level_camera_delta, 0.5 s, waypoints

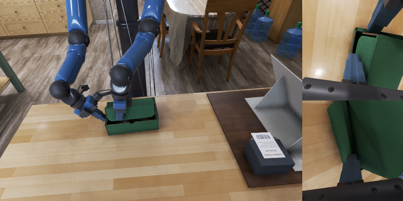R -248 620 572, 58 82 6, 81 -58 10, 0. L -164 590 543, -17 98 -2, -11 0 99, 0. Base. Camera 705, -3 67 74, 100 4 0

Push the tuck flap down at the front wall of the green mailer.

R500508501500500501501 L522472482500500500500 B500500500
